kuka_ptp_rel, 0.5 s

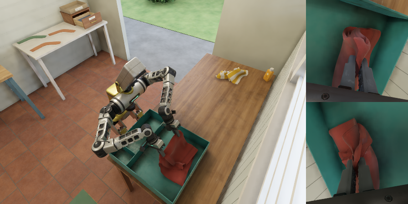R joints 102 52 -84 107 -105 84 145, 526 -218 136, 53 0 -85, -85 0 -53, 7. L joints 130 0 -120 83 -77 61 168, 527 -42 136, 53 0 -85, 85 0 53, 7. Torso joints 233. Base. Camera 824 -615 1180, -44 51 -74, 79 61 -5

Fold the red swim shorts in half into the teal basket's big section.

R: PTP_REL {A1 -0.69, A2 0.35, A3 -0.17, A4 0.79, A5 1.14, A6 0.74, A7 0.41}
R: GRIP(5.2)
L: PTP_REL {A1 -0.74, A2 0.25, A3 0.31, A4 0.80, A5 1.09, A6 0.47, A7 -0.08}
L: GRIP(5.6)
